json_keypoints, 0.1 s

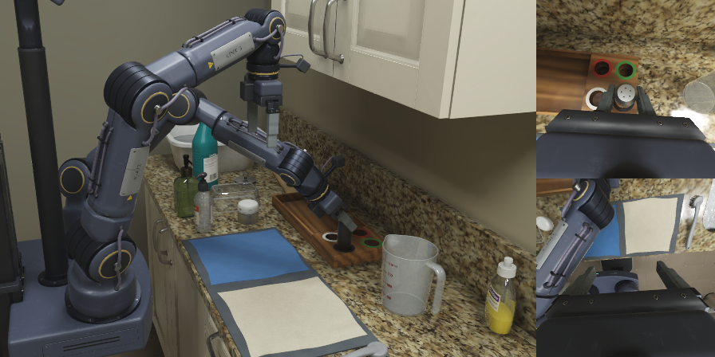R 413 -169 379, 0 0 -100, 0 -100 0, 110. L 671 -109 109, 67 0 -74, 0 -100 0, 37. Base. Camera 3 -1282 717, 34 88 -35, 94 -35 2
{"right": {"points": [413.3, -168.8, 499.1, 413.0, -103.7, 379.2, 413.0, -233.7, 379.0]}, "left": {"points": [590.0, -109.1, 197.9, 670.7, -136.8, 108.8, 670.4, -80.2, 108.9]}, "base": [0.0, 0.0, 0.000]}

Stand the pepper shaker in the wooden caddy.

{"right": {"points": [413.3, -168.8, 499.1, 412.9, -103.8, 379.2, 412.9, -233.8, 379.1]}, "left": {"points": [588.7, -107.3, 194.9, 669.2, -117.4, 105.9, 669.2, -96.1, 105.9]}, "base": [0.2, -0.2, 0.000]}
